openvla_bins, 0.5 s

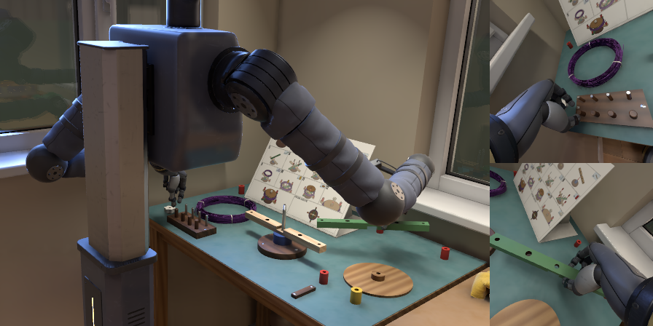R 382 164 1477, -24 93 28, 16 -25 96, 11, tips 16 29 124, 16 64 125, 6 45 63, -10 43 56, -22 42 51. L -209 116 1652, -4 96 28, -37 25 -90, 10, tips 15 -29 124, 15 -64 126, 6 -44 75, -10 -40 67, -21 -39 60. Base. Camera 658, 4 -96 -28

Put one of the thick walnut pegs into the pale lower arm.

71 99 130 131 59 112 0 128 128 128 128 128 128 128 128 128 128 128 128 128 128 128 128 128 128 128 128 128 26 128 128 128 128 128 128 128 128 128 128 128 128 128 128 128 128 128 128
